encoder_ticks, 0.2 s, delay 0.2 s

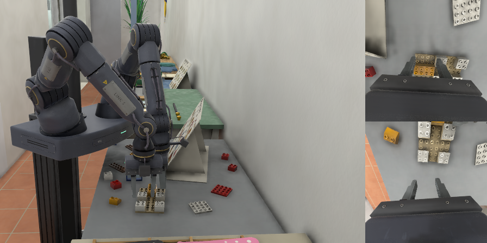R joints 12 50 14 103 -54 39 -87, 462 -194 98, 0 0 -100, 77 64 0, 46. L joints -42 70 -18 97 -12 23 76, 428 -23 55, 9 5 -99, 51 -86 0, 53. Torso joints 589. Base. Camera 1013 -968 619, -46 84 -29, 87 49 4
2187,2622,2206,3223,1434,2494,1057,46,1567,2849,1843,3151,1907,2312,2917,53,589,0,0,2048

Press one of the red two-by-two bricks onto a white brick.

2110,2621,2177,3314,1399,2436,1186,46,1714,2843,1857,3008,1884,2408,2792,46,589,0,0,2048
